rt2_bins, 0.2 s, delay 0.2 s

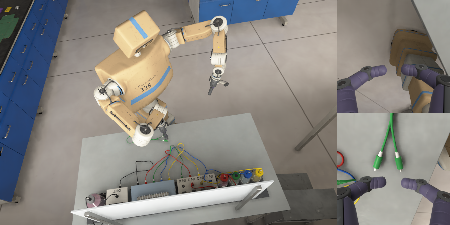R 245 -100 47, 9 11 -99, -76 65 0, 22, tips 0 -20 130, 0 19 130. L 337 295 171, -13 -3 -99, 24 -97 0, 21, tips 0 19 130, 0 -19 131. Base. Camera 781 -539 1312, -41 38 -83, 77 64 -9

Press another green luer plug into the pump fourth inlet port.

0 122 127 118 128 128 150 210 128 128 128 128 128 128 128 128 128 128 128 128 211 128 128 128 128 128 128 128 128 128
